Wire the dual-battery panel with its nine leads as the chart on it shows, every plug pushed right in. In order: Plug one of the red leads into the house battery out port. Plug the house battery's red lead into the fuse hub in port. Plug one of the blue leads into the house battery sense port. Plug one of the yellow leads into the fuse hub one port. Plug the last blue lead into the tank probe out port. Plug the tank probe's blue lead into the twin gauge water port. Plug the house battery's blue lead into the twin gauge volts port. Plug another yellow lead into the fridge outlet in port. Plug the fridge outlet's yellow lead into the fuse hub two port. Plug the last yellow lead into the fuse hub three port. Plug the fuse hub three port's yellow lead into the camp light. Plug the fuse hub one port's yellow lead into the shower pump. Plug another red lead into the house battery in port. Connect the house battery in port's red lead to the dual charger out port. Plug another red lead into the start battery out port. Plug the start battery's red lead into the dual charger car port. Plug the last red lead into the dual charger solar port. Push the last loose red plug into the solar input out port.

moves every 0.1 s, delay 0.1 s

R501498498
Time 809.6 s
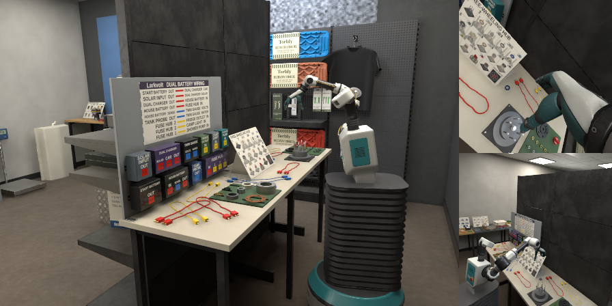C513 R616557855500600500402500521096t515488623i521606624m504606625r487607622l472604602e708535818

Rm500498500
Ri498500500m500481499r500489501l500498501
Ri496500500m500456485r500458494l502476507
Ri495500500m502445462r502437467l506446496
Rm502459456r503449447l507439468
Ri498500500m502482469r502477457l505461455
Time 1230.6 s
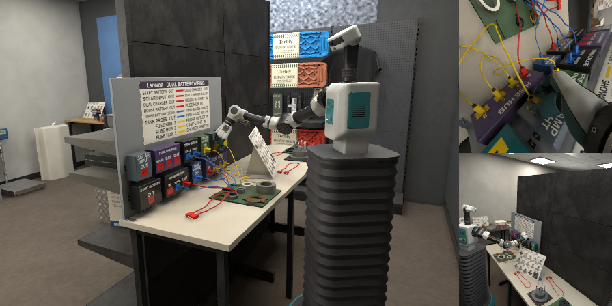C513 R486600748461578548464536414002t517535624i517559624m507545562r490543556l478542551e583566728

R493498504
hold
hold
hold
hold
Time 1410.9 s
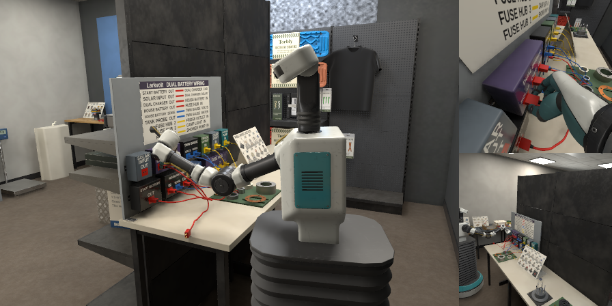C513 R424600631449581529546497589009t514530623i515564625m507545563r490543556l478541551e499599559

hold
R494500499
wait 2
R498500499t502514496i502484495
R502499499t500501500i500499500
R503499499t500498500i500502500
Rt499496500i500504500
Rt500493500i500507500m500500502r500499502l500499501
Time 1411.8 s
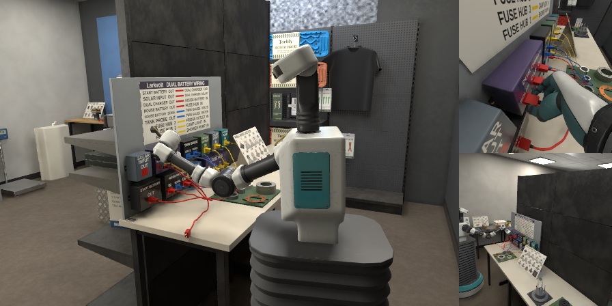C513 R424600631448581528545498589012t514528624i515566626m507545563r490543556l478541551e499600559

Rt500492501i500507500m500500506r500499504l501497503
Rt501495501i500504500m500498507l501498505
Rm500499507r500499506
Rt501500500m500500505r500499505l500500502
Rr500499505l500500502
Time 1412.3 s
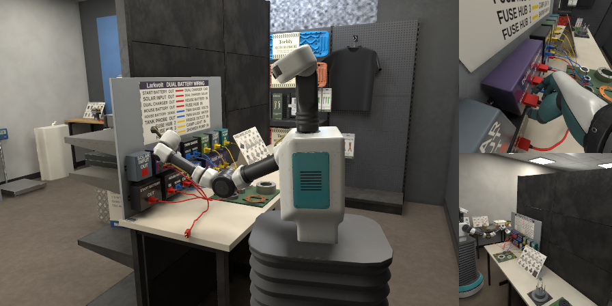C513 R425601631449581528545497589023t514520624i515573625m507543570r490541561l479539555e500600559

Rm499500502r500500502
R504497497t501503500i501497500r500500502l501500503
R509496494t501513498i501487498m500500499r500500499l501500501
R514491492500500501500t500504500i500495500m500500501r500500501l500500502
R518484490t500508498i500491498m500500499r500500499l500501500
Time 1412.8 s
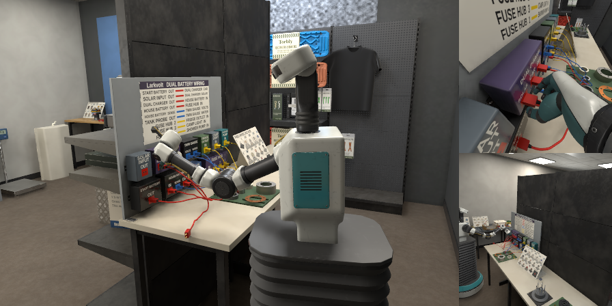C513 R426600630449581528545497589017t515524624i516569625m506543573r490540566l479539559e501602559

R520479489t500508498i501492498m500500497r500500497l501500497
R520476488t500498501i500503501m500500501r500500501l500500501
R517478488500497500500r500500501
R512481487501492500500m500500502r500500502l500500502
R505489486502484500500i499502500m500501501
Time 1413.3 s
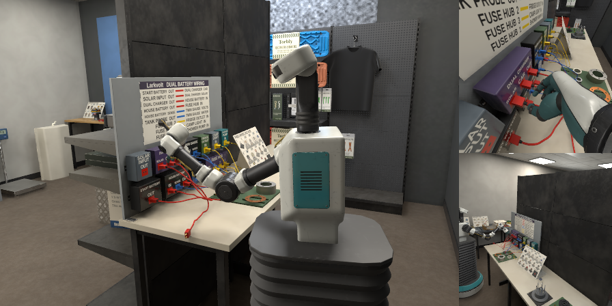C513 R434592626447580528544498590012t515528624i516566625m506543574r490540566l478539559e503605560

R497496485503477501500
R493502484505472502500
R492504483506470502500
R493503482508470502500
R493500481509471502500
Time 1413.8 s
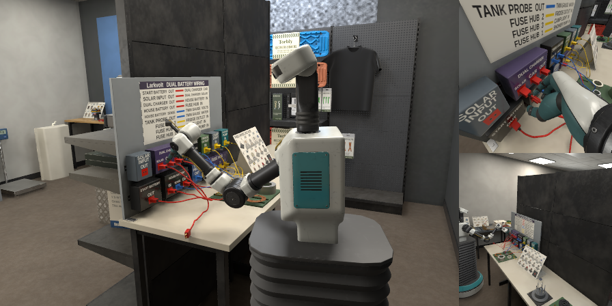C513 R433591618439578511508493599016t515525625i515569625m506544574r490540566l479539559e511612563

R495499480511471502500
R497498479512471502500
R499501476511471502500
R501503473510471501500
R505511470508470500500
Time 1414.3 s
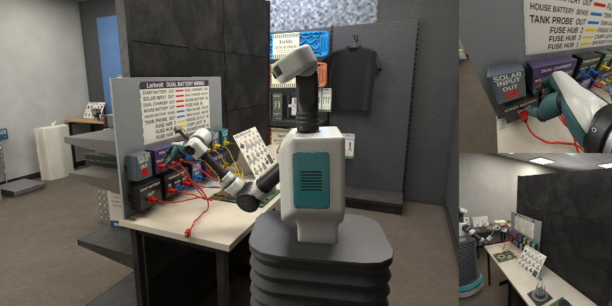C513 R431591608435576493462475589016t515525625i515569625m506544574r490540566l479539559e524619569

R508519468506470498500
R513529466502470496500
R518538465498471493500
R524544465495473491500
R528545466492476491500
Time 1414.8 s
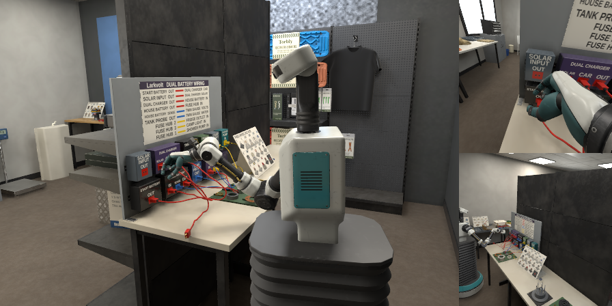C513 R436603592448580470423472558016t515525625i515569625m506544574r490540566l479539559e543620580

R532544467490478491500
R536542468489480491500
R537537471490483491500
R535530475491487492500
R529523481492490493500
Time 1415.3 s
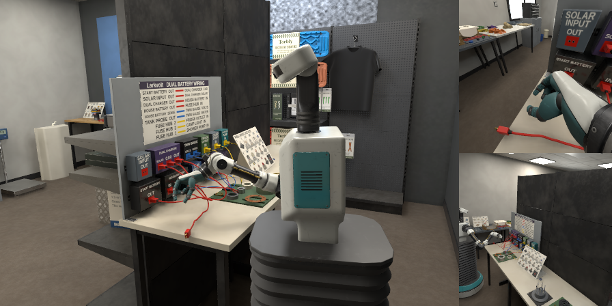C513 R453624576475579444405491529016t515525625i515569625m506544574r490540566l479539559e565614590

R522516486494493494500
R514509491496496496500
R506503495
hold
hold
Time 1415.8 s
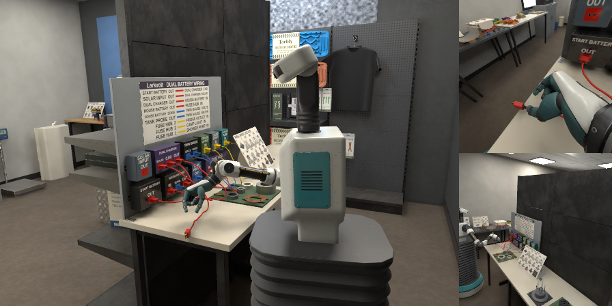C513 R463632570488575435402501519016t515525625i515569625m506544574r490540566l479539559e573608594

hold
R500499499
hold
R500500499
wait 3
R497505490
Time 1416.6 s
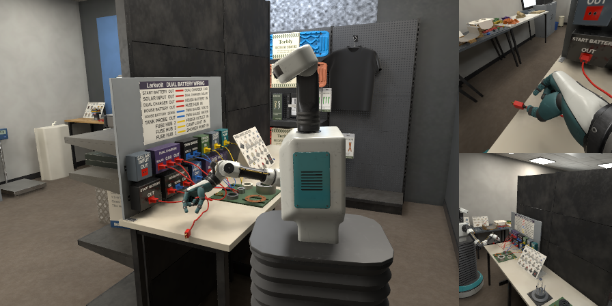C513 R463632570488575435402501519016t515525625i515569625m506544574r490540566l479539559e573609594

R495511482
R494515476
R494516476
R494516476
R495516478500500499500
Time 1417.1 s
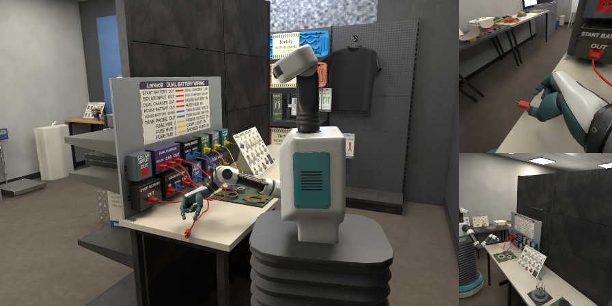C513 R461638562488575435402501519016t515525625i515569625m506544574r490540566l479539559e569621583

R497517485
R499517493
R500515498
R500511500
R500508500
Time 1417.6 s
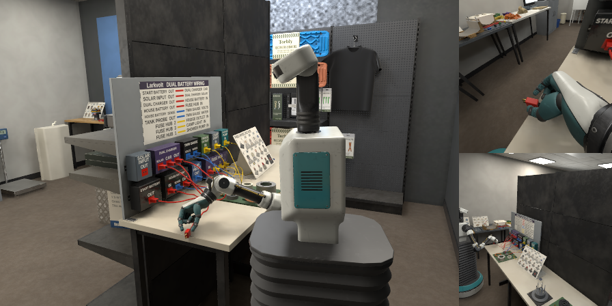C513 R460646556489575435402502519016t515525625i515569625m506544574r490540566l479539559e567630572

R500505499
hold
hold
hold
R500499499501500500500t500506500i500495500
hold
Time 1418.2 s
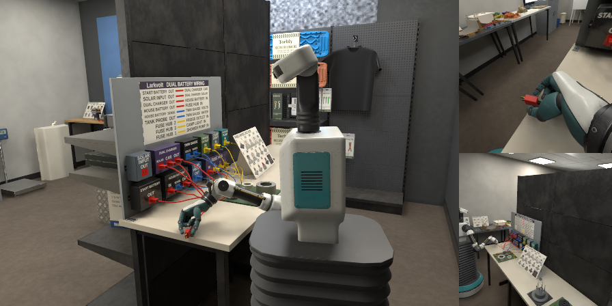C513 R460649556489575435402502519016t515525625i515569625m506544574r490540566l479539559e567631570

Rt500506500i500495500
Rt500505500i501494500
Rt500505500i501495500
Rt500505500i501494500
Rt500505498i500494498
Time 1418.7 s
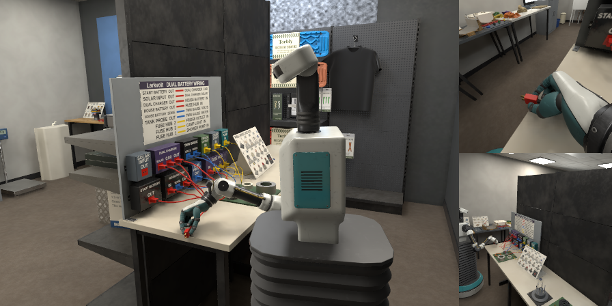C513 R460649557489576436402502519004t515533625i516561626m506544575r490540566l479539559e567631570

Rt502518493i503482493m500500497r500500498l500500498
Rt503529488i505471487r500500497l501500497
Rt504533486i506469485m500500497
Rm500500497r500500497l501501497
Rm500500497r500500497
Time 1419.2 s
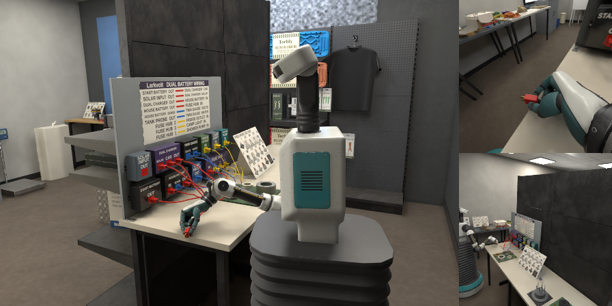C513 R459649557489576436402502519001t515535624i516559626m506544572r490540563l479539557e567631570

R500495499m500500497l500500498
R500491499m500500497r500500497l500500498
R500485499
R500482499m500500497r500501497l500501498
R500481499
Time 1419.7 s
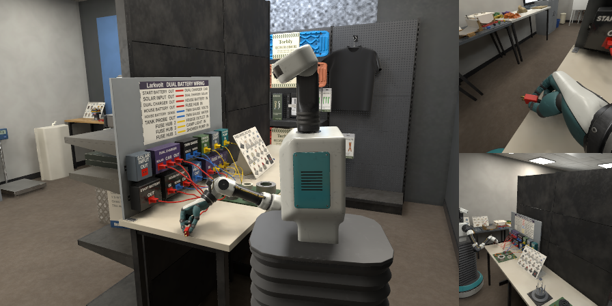C513 R460647557489576436402502519001t515535624i516559626m506544567r490540559l479540553e566630571

R500483499m500500497r500501498l500501498
R500488499
hold
Rm500501498r499501499l500501499
hold
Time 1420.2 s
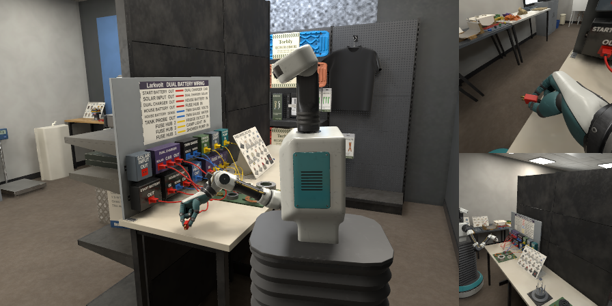C513 R459641557489576436402502519001t515535624i516559626m507544564r490541557l478541551e566628574

hold
R501491498
R500481499
R498469500500499498500
R495461503500498497500
R489452508502497496500
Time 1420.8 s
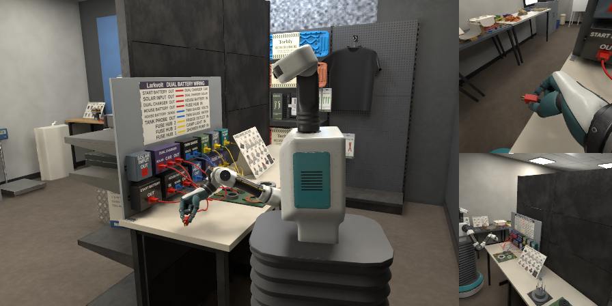C513 R459635557490576436402502519002t515535624i516559626m507545562r490542556l478542551e564626577

R484447515504498496500
R479446522506501500500
R476449528508506504500
R475455532509511507500
R474459536508516509500
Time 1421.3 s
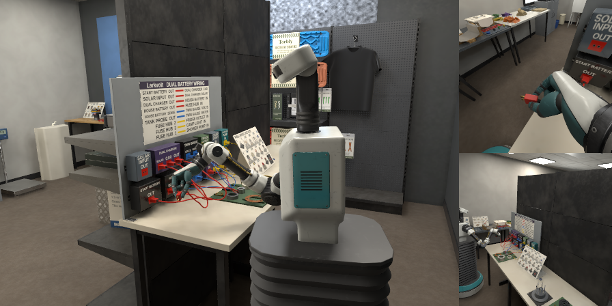C513 R451611566491581441402503519002t515535624i516559626m507545562r490542556l478542551e547617584

R475463539506520509500
R476466542503523508500
R479472540497524505500
R483479536492525503500
R486487529486524502500
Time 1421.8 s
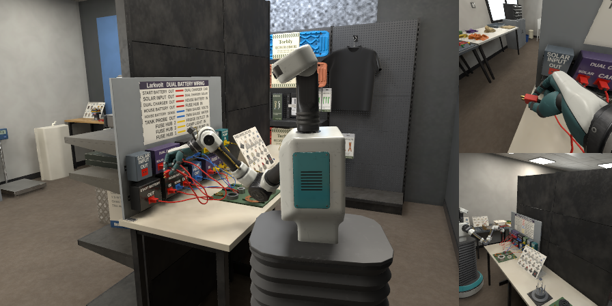C513 R438594585464581454414490550002t515535624i516559626m507545562r490542556l478542551e535613584

R489493522483521501500
R491497516480519500500
R492499514479518499500
R492502511478517498500
R493503510478516498500
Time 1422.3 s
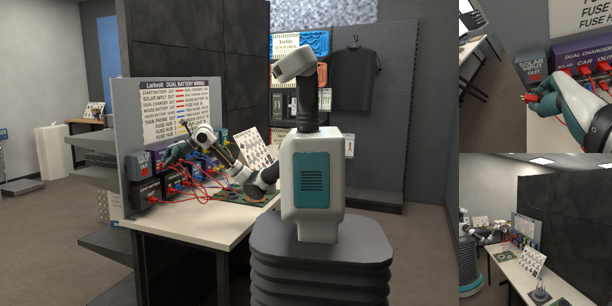C513 R431591597447567448436509577002t515535624i516559626m507545562r490542556l478542551e530611583

R494503507477515498500
R494503507477515498500
R494504505477515498500
R494505504477514498500
R494505503476514498500
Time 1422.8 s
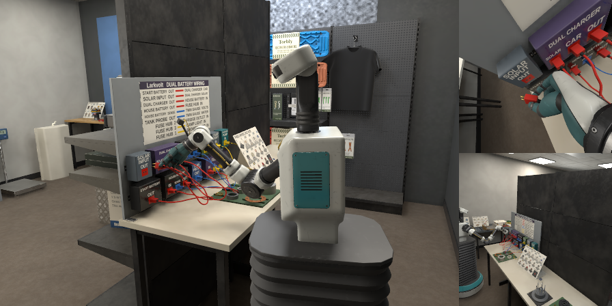C513 R427593601435548441458543580002t515535624i516559626m507545562r490542556l478542551e528609583

R494505502476514497500
R495505502476514497500
R495505501476513497500
R495505501476513497500
R495506501476513496500
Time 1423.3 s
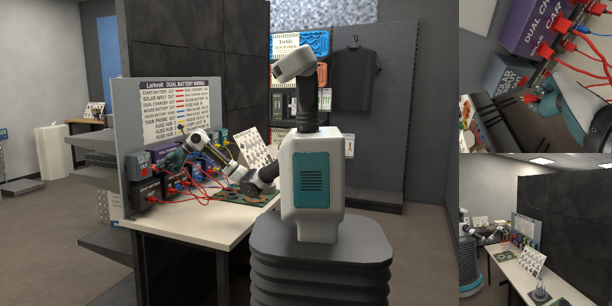C513 R423596602423527442479575563001t515535624i516559626m507545562r490542556l478542551e527609583

R496507500476513495500
R496507500476513495500
R496506500477513495500
R497506500478512495500
R498505499481511495500
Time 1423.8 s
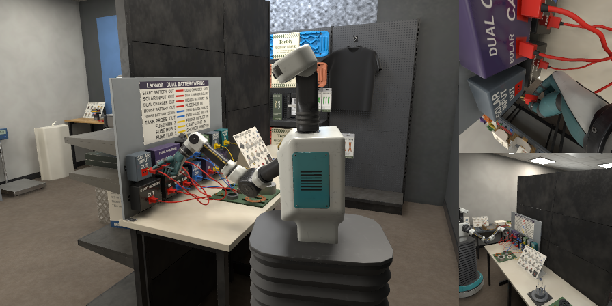C513 R420599604413512453497595531001t515535624i516559626m507545562r490542556l478542551e526608582

R498504499483509496500
R498503499486507496500
R499503499488506497500
R500501498493504498500
hold
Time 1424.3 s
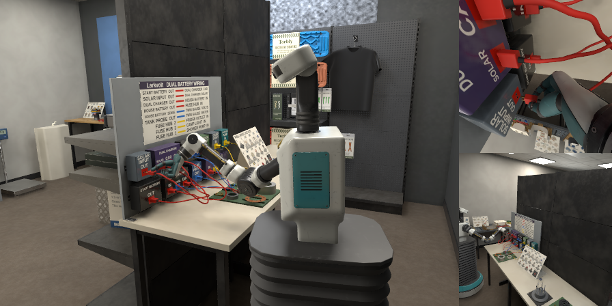C513 R418602604407508464507600503001t515535624i516559626m507545562r490542556l478542551e525607582

hold
R501498499
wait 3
R502497499
hold
hold
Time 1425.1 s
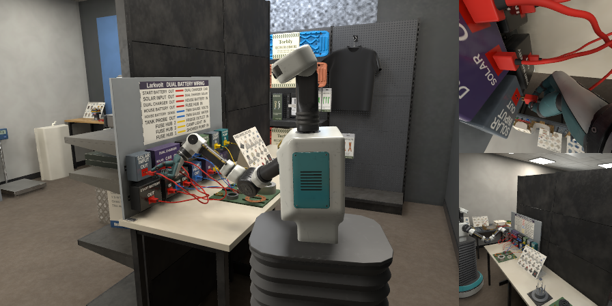C513 R419602605407507465507600501001t515535624i516559626m507545562r490542556l478542551e525607582

hold
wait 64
R500498498
R498498499499500500500
R496498500498500499500
R495498501497499499500
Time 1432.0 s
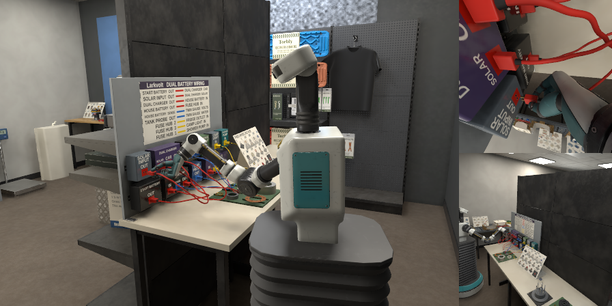C513 R418602604407507465507600501002t515535624i516559626m507545562r490542556l478542551e525607582

R495498502498499499500
R497498502499500499500
R498497501
R498497500
R498498499
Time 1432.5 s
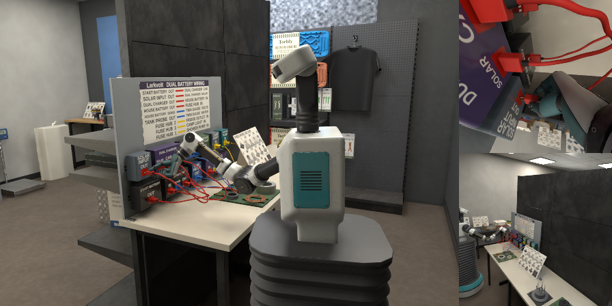C513 R416602606407508464509600498002t515535624i516559626m507545562r490542556l478542551e521604582

R498499499
R498498500
hold
R498498500
hold
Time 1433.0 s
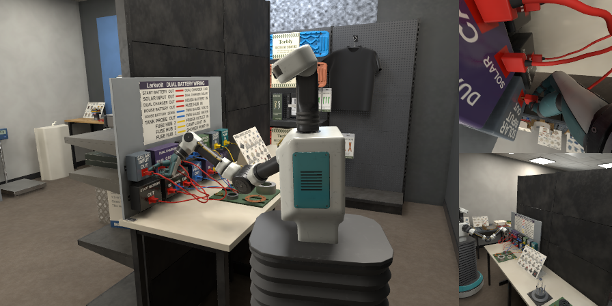C513 R415602606407508464509600498001t514535624i516559626m507545562r490542556l478542551e520604581

hold
hold
R498496500499499499500
R498495501499498498500
R497495500
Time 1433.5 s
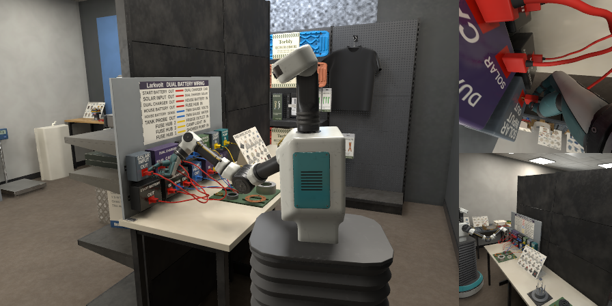C513 R415602606407508464510599497001t513536624i516559626m507545562r490542556l478542551e519603581

R496497499
R496498500
R497497502
R497496503
R497494503
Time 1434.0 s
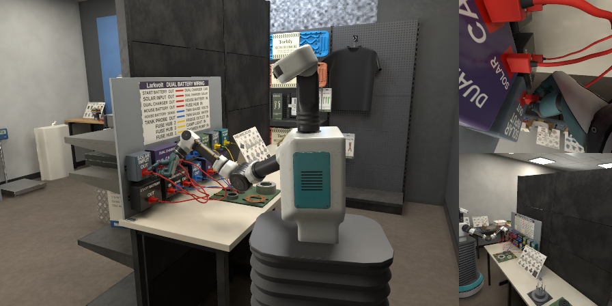C513 R414602607408509462512599497001t513536624i516559626m507545562r490542556l478542551e517601581

R496493502
R495494500
R493495499500501501500
R493496499
R493497501
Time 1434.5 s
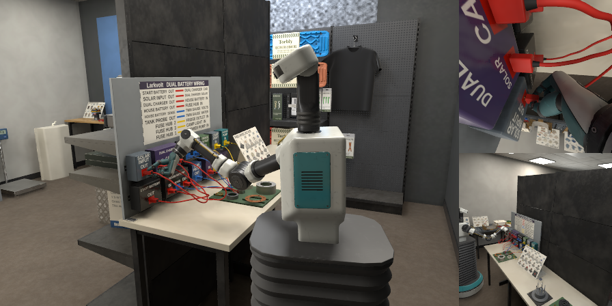C513 R413601608408510462512599497001t513537624i515560626m507545562r490542556l478542551e516600581

R494497502
hold
R496495501
hold
hold
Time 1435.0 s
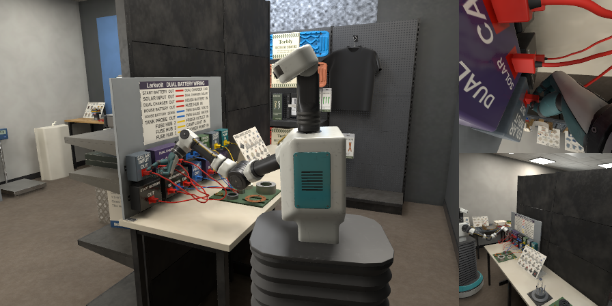C513 R412602608408510462512599496001t512537624i515560626m507545562r490542556l478542551e515599580

R499497498t506529486r500501500
R501499497t505520491i504476489m500499503r500500501l500499501
R501499497t503503498i501493497r500499506l501499503
R501499498t502490500i499506499m500497509l501498508
R501498499t501489501i495509500m500498508l501499505
